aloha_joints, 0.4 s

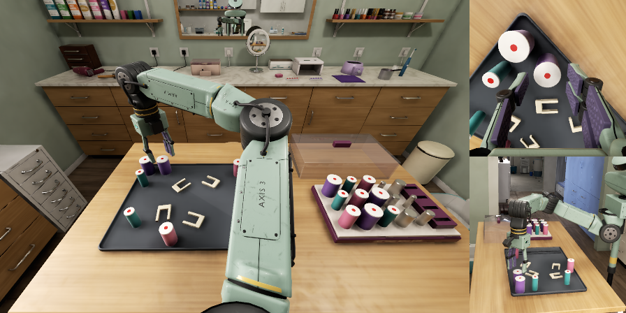R joints 15 112 -88 80 -69 96 20, 732 259 90, 0 -1 -100, 72 -69 0, 52. Torso joints 592. Base. Camera 242 1 473, 78 1 -63, 1 -100 0
[0.263, 1.955, -1.534, 1.388, -1.199, 1.677, 0.341, 0.44, 0.592, 0.000, 0.000, 0.000]

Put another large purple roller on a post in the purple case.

[0.274, 1.925, -1.556, 1.424, -1.222, 1.640, 0.354, 0.26, 0.592, 0.000, 0.000, 0.000]
